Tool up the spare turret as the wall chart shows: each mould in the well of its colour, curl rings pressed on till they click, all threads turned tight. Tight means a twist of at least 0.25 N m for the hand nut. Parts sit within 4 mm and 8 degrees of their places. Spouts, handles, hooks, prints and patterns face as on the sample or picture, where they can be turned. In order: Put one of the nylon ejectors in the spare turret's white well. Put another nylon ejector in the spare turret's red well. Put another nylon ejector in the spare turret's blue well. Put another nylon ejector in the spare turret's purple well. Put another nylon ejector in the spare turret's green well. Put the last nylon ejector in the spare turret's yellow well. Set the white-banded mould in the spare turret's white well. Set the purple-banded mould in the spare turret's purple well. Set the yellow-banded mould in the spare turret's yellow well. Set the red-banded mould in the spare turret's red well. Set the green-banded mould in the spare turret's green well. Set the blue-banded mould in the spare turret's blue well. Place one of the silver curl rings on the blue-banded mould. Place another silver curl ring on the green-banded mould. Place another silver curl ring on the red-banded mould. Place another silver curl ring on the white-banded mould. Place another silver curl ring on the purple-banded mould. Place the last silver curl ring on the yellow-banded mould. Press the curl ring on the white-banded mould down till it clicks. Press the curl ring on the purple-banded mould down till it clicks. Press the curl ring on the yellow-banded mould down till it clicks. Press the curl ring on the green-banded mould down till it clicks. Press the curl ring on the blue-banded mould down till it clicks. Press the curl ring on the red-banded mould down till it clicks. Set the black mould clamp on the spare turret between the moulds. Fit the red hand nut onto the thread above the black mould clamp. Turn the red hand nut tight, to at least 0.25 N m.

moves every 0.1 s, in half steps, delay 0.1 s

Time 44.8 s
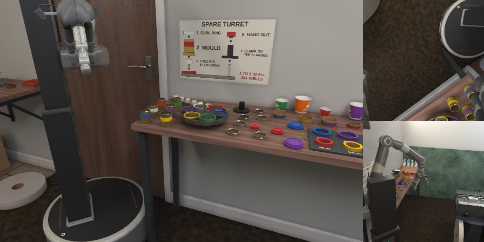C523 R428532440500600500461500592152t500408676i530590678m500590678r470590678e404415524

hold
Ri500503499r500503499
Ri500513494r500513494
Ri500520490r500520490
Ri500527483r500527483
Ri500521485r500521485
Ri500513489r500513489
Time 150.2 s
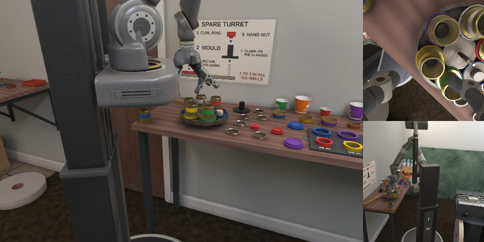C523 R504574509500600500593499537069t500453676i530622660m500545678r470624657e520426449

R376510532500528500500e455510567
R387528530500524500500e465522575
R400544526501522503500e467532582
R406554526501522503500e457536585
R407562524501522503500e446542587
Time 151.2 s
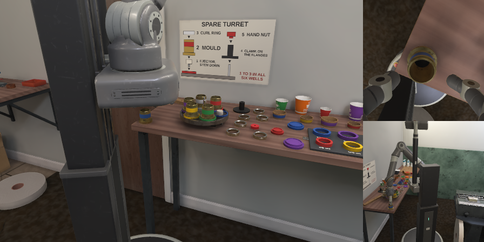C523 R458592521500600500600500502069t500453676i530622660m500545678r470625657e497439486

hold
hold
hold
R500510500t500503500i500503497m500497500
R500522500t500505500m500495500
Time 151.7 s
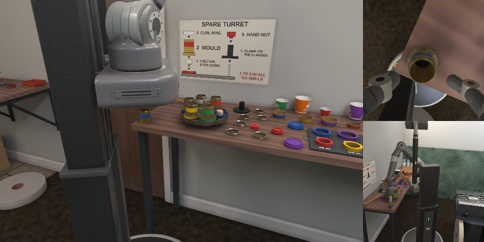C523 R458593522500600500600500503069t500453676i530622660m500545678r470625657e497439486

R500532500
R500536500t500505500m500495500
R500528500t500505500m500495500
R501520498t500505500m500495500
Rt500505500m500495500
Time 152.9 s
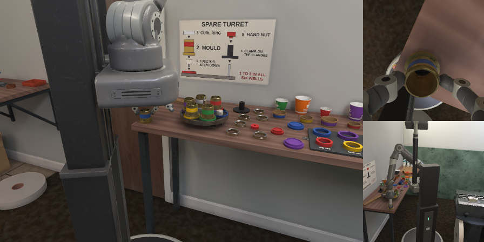C523 R458602522500600500600500503046t500462676i530621661m500531678r470623658e494445492

R513462500t500529490i500494505r500492506
R533428497t500530490i500495504m500458481r500492506
R563402495i500496502r500492505e543436415
R593396490i500497502r500492505e526426397
R612398489t500529490i500498501r500492505e505426389
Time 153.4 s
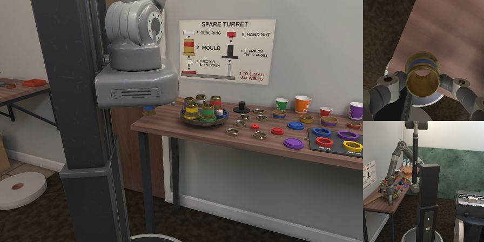C523 R465588521500600500600500503043t500465675i530610669m500531678r470611667e500436481

R623402489r500492505e486434395
R627410488500502500500r500492505e486450408
R629432489r500491504e505472432
R634456488e522492455
R634480488
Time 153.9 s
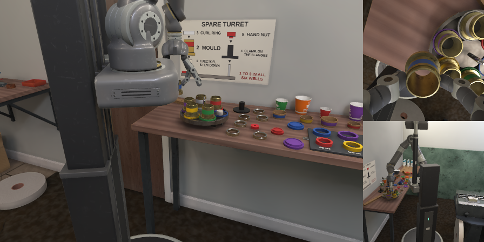C523 R498565518500600501600500502043t500465675i530603673m500531678r470599675e500420454

R631494489
R629504489
R621518488
R600542489
R570562493
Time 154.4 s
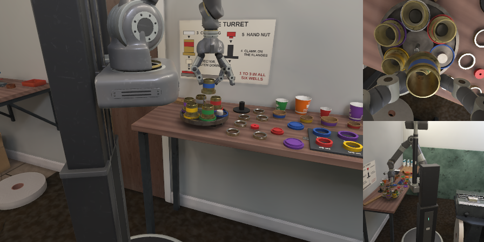C523 R534566515499600500600501502043t500465675i530603674m500531678r470595676e514424450

R537570498
R513560500
R498536499
R496514499
hold
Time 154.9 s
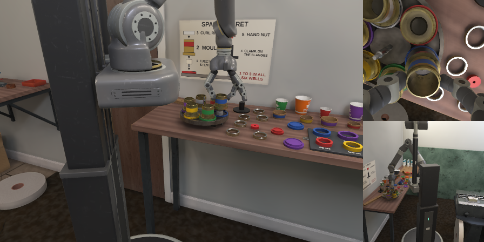C523 R544582514499600500600501502043t500465675i530603674m500531678r470595676e525434458

R498496499
hold
hold
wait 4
R497500501
R496508501501500498500
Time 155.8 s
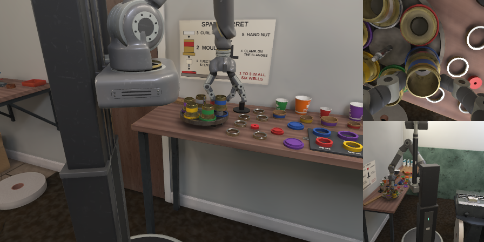C523 R544583514500600500600500502043t500465675i530603674m500531678r470595676e525434458

R498516499
R498520499e512514508
R500516500
R500508500
R498502499
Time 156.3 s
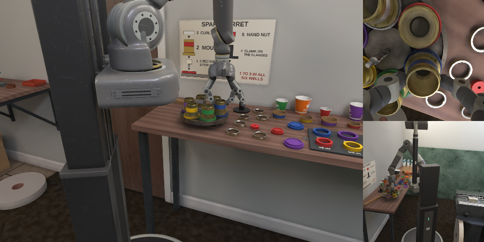C523 R544589514501600500600499502043t500465675i530603674m500531678r470595676e527437461

R499500497
hold
hold
R500494500
hold
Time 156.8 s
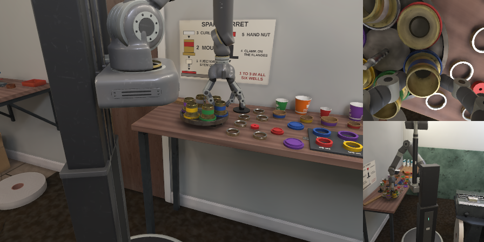C523 R544590514501600501600499502043t500465675i530603674m500531678r470595676e527438462

R500498500t500522493i500504498m500467487
Rt500508498i500502499m500488497
R498494499t500499500i500499500m500501500
Rt500498500i500498501m500502500
R501494498t500497500m500502500
R501496498t500496500i500497502m500503500
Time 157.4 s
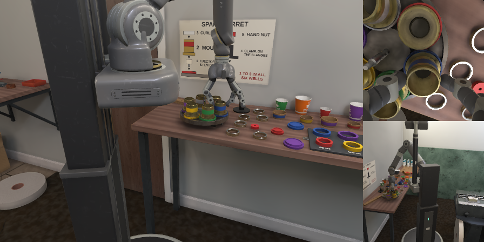C523 R544589514501600501600499502048t500463676i530602674m500534678r470595676e527437462

Rt500494500i500511493m500506500r500514493
Rt500496500i500516489m500505500r500520489
Rt500498500i500513491
Ri500507495r500514490
Ri500506495r500511491
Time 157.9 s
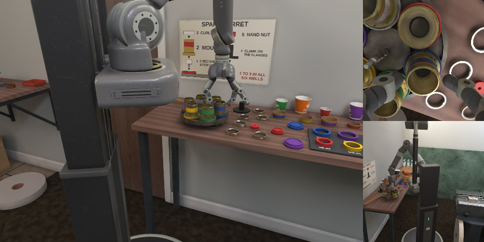C523 R544589514501600501600499502058t500458676i530615665m500539678r470612667e527437461

R500494500t500492500m500509500r500509493
R500484500t500491500i500505496
R510468501500504500500i500505496r500503498
R526450505500510500500i500505496
R554452511500520500500
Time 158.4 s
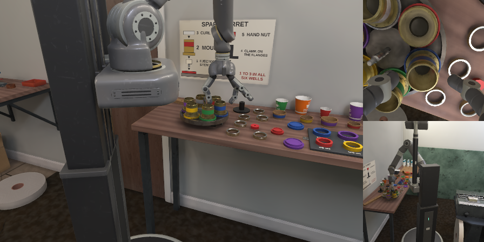C523 R544585514501600501600499501073t500451676i530621660m500547678r470625657e526435460

R583474517499530502500m500501500
R606506523499538502500
R620536526500542500500i500501499
R622560526500544500500
R620576526500544500500e566598534
